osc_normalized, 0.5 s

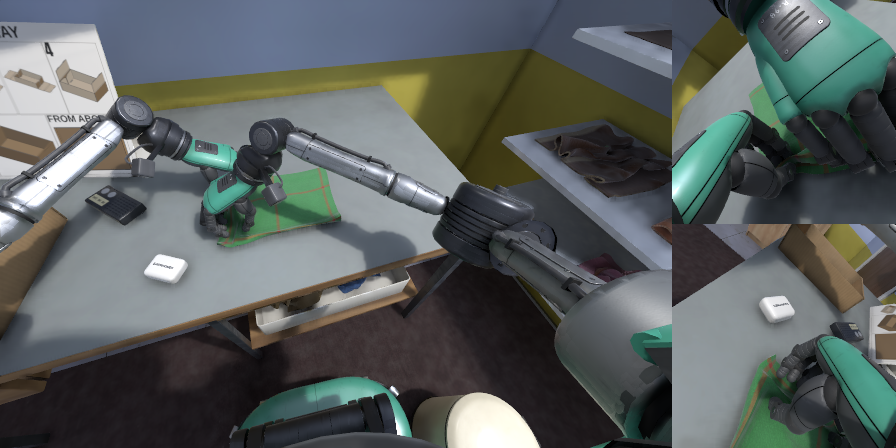R 495 108 795, 0 3 -100, -10 99 3, 27, tips 16 29 123, 21 69 124, 4 73 124, -13 70 122, -27 72 110. L 602 113 795, 1 -5 -100, -9 99 -6, 0, tips 17 -42 122, 21 -57 125, 4 -56 124, -13 -52 121, -28 -53 109. Base. Head -12 42. Camera 167 -17 1220, 58 -15 -80, -20 -98 4

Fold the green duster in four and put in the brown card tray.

[-0.001, 0.008, -0.004, 0.000, 0.000, 0.000, 0.74, 0.005, 0.062, -0.012, 0.000, -0.049, -0.004, 0.000, -0.037, -0.002, 0.000, -0.026, 0.000, -0.001, -0.024, 0.000, 0.000, 0.000, 0.000, 0.000, 0.000, 0.000, 1.00, 0.000, 0.000, 0.000, 0.000, 0.000, 0.000, 0.000, 0.000, 0.000, 0.000, 0.000, 0.000, 0.000, 0.000, 0.000, 0.000, 0.000, 0.000, 0.000, 0.000]
